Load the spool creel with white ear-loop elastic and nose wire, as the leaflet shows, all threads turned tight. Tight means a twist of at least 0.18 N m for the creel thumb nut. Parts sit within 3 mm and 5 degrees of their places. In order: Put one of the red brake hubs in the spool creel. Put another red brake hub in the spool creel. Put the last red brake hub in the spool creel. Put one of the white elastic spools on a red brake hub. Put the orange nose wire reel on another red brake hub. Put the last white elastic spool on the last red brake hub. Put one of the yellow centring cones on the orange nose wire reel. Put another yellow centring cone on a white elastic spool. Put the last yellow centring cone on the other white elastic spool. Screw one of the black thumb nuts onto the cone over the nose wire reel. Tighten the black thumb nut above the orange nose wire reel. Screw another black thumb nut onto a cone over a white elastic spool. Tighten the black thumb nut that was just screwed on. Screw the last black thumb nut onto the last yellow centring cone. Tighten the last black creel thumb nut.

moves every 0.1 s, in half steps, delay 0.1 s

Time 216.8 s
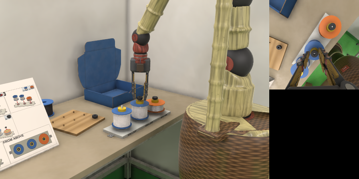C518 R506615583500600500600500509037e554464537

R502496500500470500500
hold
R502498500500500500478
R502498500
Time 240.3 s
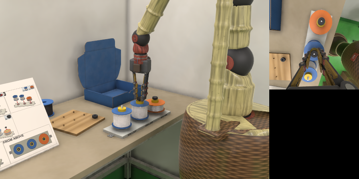C518 R506616583500600500588500453026e554465538

R500498498500616500500
R500498498500616500500
R500498500500618500500
R500498500500618500500
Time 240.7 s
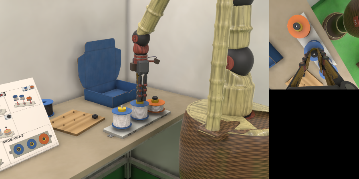C518 R506616583500600500526500403026e554465538

R498498500500616500500
R498498500500616500500
R498498500500618502500
R498498502500618502500
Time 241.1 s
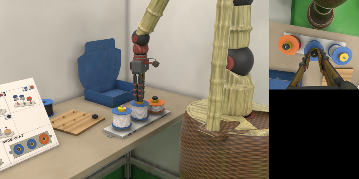C518 R506616583501600500447500415026e553465538

R498498502502616502500
R498498502502612500500
R498498502502592500500
R500498502500570502500
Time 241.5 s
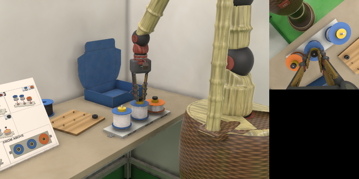C518 R506616583501600500402500478026e553465538

R500498502500556502500
R500498502500552502500
R500498502502552500500
R500498502502552500500
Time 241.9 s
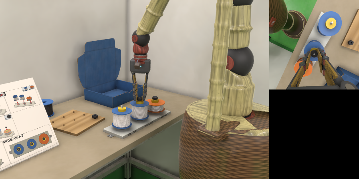C518 R506616583500600500401500517026e554465538

R500498502500540502500
R502496500500498500500
hold
hold
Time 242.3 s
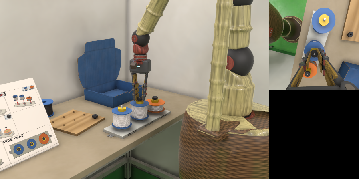C518 R506616583501600500405501531026e554465538

hold
hold
R502496500500518500500
R502496500500536500500
R502496500500548500500
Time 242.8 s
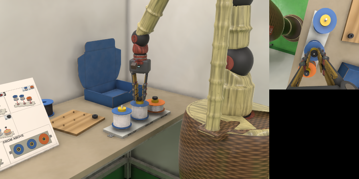C518 R506616583501600500406501533026e553465538

R504496501500550500500
R504498501500552500500
R504498499502552500500
R504496499502550500500
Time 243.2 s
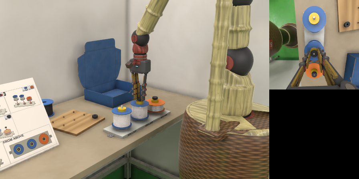C518 R506616583501600500421501562026e554465538

R504496499500548500514
R504496501500532500500
R504496499500514500500
hold
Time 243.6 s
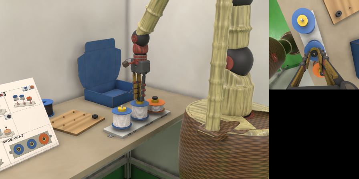C518 R506616583501600500443500582026e554465538

R502498500
hold
hold
hold
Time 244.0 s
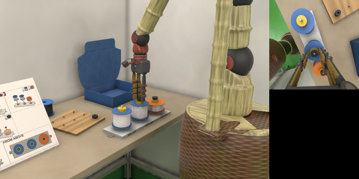C518 R506616583501600500444500583040e553465538

R504482499
R502468500500496500500
R492456502500482502500
R484456499500466502500
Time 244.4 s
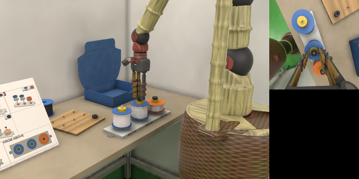C518 R506613583501600500444500583040e555464536

R470464502501450506500
R464478502499438506500
R460492503502430508500
R460498503502428510500
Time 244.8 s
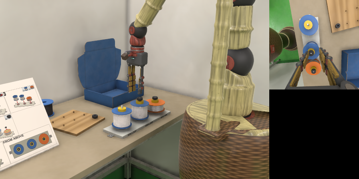C518 R500607583498600500420498560040e556462534

R460502503505428511500
R462504502505428511500
R461510500506428511500
R460512503506430511500
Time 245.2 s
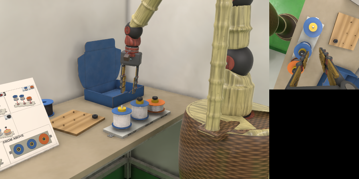C518 R492608583491600500401491514040e553463535

R460514503510430510500
R458514505516430509500
R460516503520430506500
R461516500521432502500
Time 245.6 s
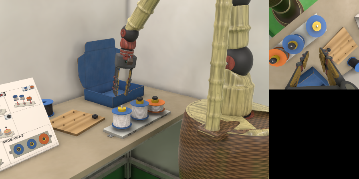C518 R482611584485599501408487464040e549466537

R462516502520432496500
R462516502518432490500
R460516505515432484500
R460516503511430483500
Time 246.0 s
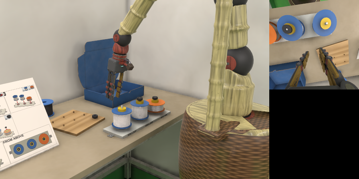C518 R474615584486599507436497424040e542470537

R460516503505430485500
R462516502501430485500
R462516502499430486500
R461516500497430488500
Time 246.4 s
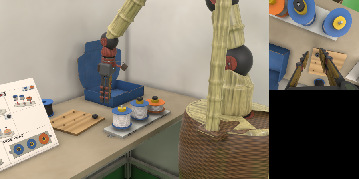C518 R465619585494600507480506402040e533476540

R461516500494430491500
R461516500493432495500
R466518501493438497500
R471520500496448499500
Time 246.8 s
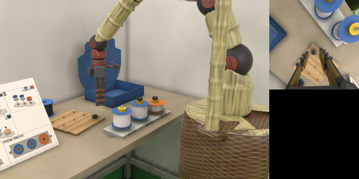C518 R456623585500600502529502404040e524483543

R480522500498464500500
R487524499498476502500
R496520499
R500512500500496502500
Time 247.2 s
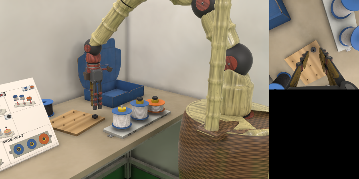C518 R451629585501600500555500417040e519489545

R502504502
hold
hold
hold
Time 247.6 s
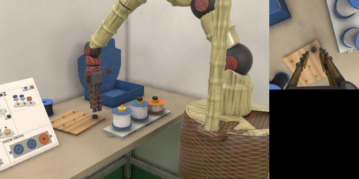C518 R451631585500600500557500418040e519490546

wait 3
R502508500
R502520502
R504534501
R502536502
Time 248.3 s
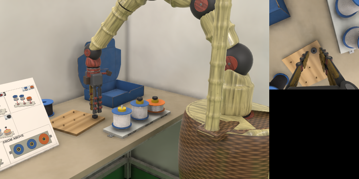C518 R451634585500600500557500418040e518491546

R504534499
R502524500
R504512499
hold
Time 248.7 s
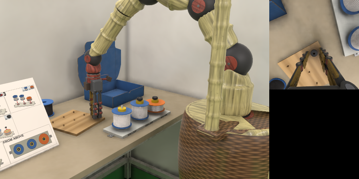C518 R451641586500600500557500418040e515496548

hold
R502496500500500500475
hold
hold
hold
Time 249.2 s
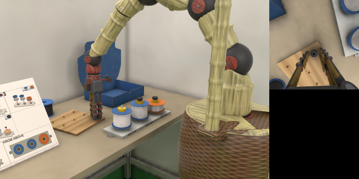C518 R451641586500600500557500418040e515496548

R504496499
hold
hold
hold
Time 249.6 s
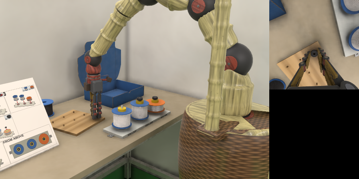C518 R451641585500600500557500418026e515496548

hold
hold
R502484500
R504468499500498500500
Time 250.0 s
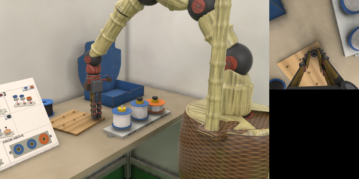C518 R451641585500600500557500418026e515496548

R511444494500490502500
R523432483502478502500
R538426469506458501500
R552430458508442500500
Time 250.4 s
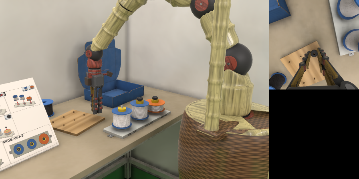C518 R453632584499600501563501422026e520489545

R557434453510432500500
R559434452510430498500
R559436452509430496500
R559438452507430494500
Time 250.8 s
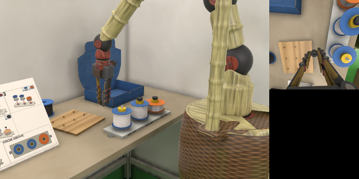C518 R463619575496600507590506457026e532475535

R559446450501428494500
R559456450494428491500
R559470450490430490500
R555482453488432490500
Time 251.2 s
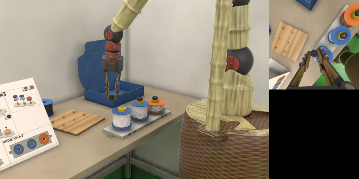C518 R475608565496600508600503506026e544465526

R550492458490440494500
R542498466493450495500
R531506475495464497500
R521510483496476499500
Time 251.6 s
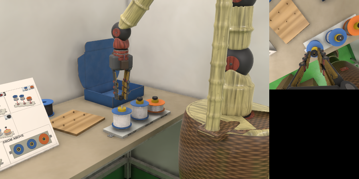C518 R485606557499600501588500547026e551461523

R512512491498486500500
R507510496
hold
R504500499
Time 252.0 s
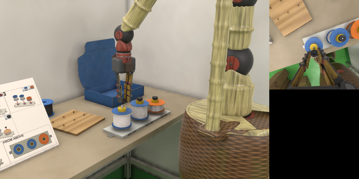C518 R488609555500600500582500557026e551461523

hold
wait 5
R499498504
R495500507
R494502510
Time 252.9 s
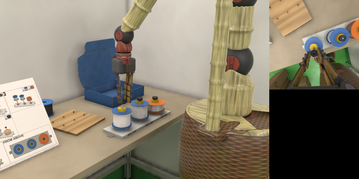C518 R488609555500600500582500557026e550462523

R496502509
R497500507
R499502504
R500506502
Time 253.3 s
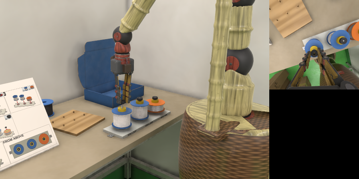C518 R486610557500600500582500557026e549463525

R500508502
R502508502
R502508502
R504508499
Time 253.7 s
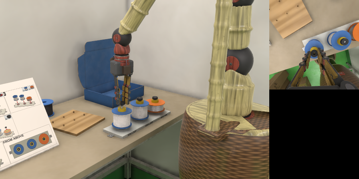C518 R486612557500600500582500557026e547464526

R502508500
R502508500
R504506499
hold
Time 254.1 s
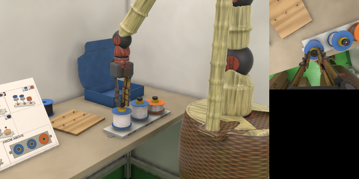C518 R486615557500600500582500557026e546465526

hold
R502500500500546500500
R502498500500592500500
R504498499500618500500
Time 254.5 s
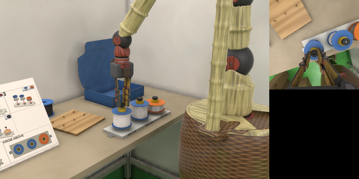C518 R486615557500600500588500548026e546465526

R503498497500620500500
R503498497500620498500
R503498497500618498500
R503498497500618498500
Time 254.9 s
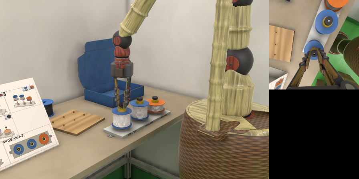C518 R486615557500600500595501468026e546465526

R503498497498620498500
R503498497498620500500
R503498497498618500500
R503498497498618498500
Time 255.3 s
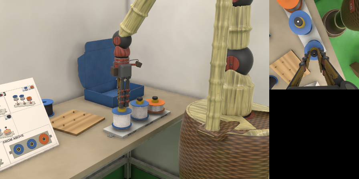C518 R486615557500600500539501408026e546465526

R503498497498620498500
R503498497500620500500
R503498497500618500500
R503498497498618500500
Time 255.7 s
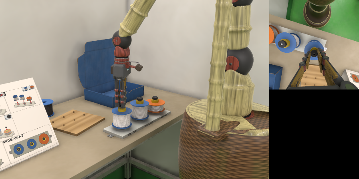C518 R486615557500600501458501409026e546465526

R501498496498620500500
R501498496500620500500
R501498496498618500500
R502498498498618500500
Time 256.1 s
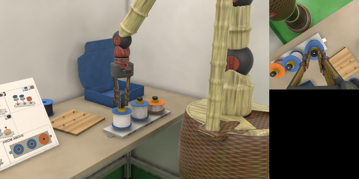C518 R486615557500600501405500470026e546465526

R502498498498620500500
R502498498500620500500
R502498498500618500500
R502498498500618500500
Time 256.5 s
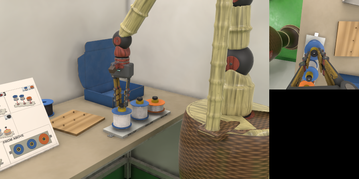C518 R486615557500600500414500551026e546465526

R502498498498620500500
R502498498498620500500
R502498498500612500511
R502498498500572498500
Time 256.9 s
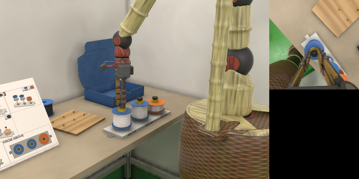C518 R486615557500600500480500598026e546465526

hold
R502498498498504500500
R502498500
hold
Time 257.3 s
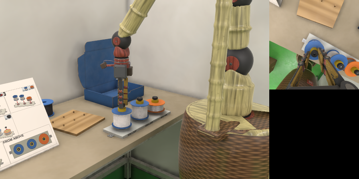C518 R486615557500600500512500599035e545465526

R504496501500492500500
R504496499500454500500
R502496500500410502500
R502498500500386502500
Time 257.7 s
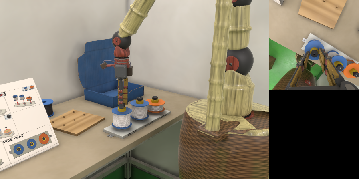C518 R486615557500600500501500600037e545465526

R504498499500382502500
R504496499500382500500
R502496500500382500500
R500496502498382500500
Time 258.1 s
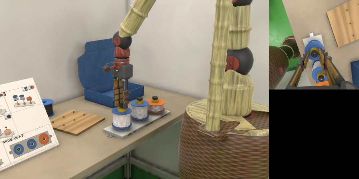C518 R486615557500600500428500569037e545465526

R502498502498380500500
R504496501500380502500
R504496499500382502500
R504496499500382500500
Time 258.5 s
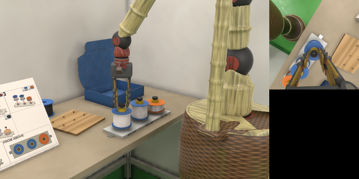C518 R486615557500600500400500492037e545465527

R502498500500382500500
R502498500500382500500
R502496500498382502500
R502496500498380502500
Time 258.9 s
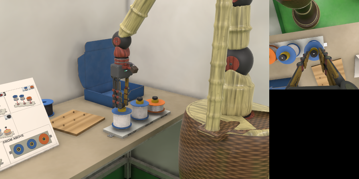C518 R486615557500600500439500421037e545465526

R504496499500380502500
R504498499500382500500
R502496500500382500500
R502498502500382502500
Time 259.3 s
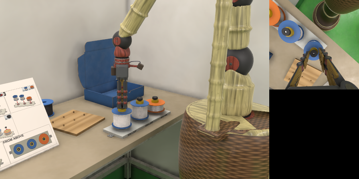C518 R486615557500600500518500402037e545465526

R502496502500382502500
R504496499500382502500
R502496500500380500500
R504498499500380500500
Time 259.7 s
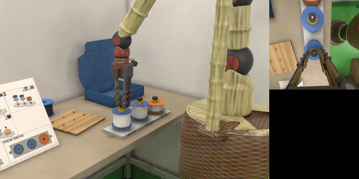C518 R486615557500600500585500447037e546465526

R502498500500382502500
R502496500498382502500
R504496499500390502478
R504496499500428500500
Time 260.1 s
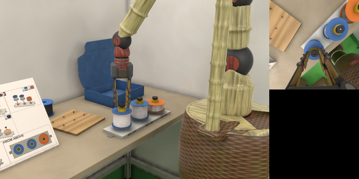C518 R486615557500600500596500528037e545465526

R504498499500470500500
hold
hold
R502496500
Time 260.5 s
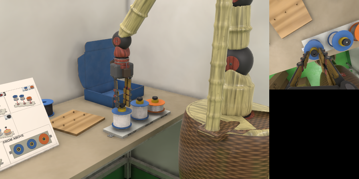C518 R486615557500600500582500557035e545465526

hold
hold
hold
hold
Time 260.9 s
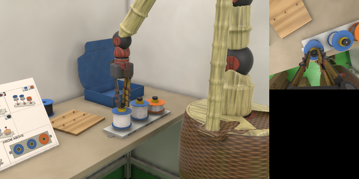C518 R486615557500600500582500557026e545465526

R502496500500546500500
R502496500500594500500
R502496500500618500500
R502496500500618500500
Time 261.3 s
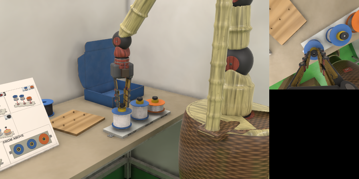C518 R486615557500600500596500529026e545465526

R502496500500618498500
R502496500500618498500
R504496499500620498500
R504496499500620498500
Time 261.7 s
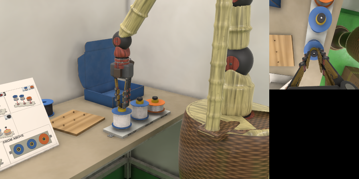C518 R486615557500600500586500449026e545465526

R504496499500618498500
R503496497500618498500
R503496497500620498500
R503496497500620498500
